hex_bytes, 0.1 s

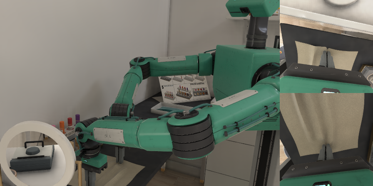R -66 554 981, -1 100 0, -89 -1 45, 3. L -155 553 804, 0 100 1, -89 0 45, 2. Base. Camera 567, 1 26 97, 100 -3 0

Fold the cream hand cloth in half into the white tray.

800800800800800800F53800800800800800800F69800800800
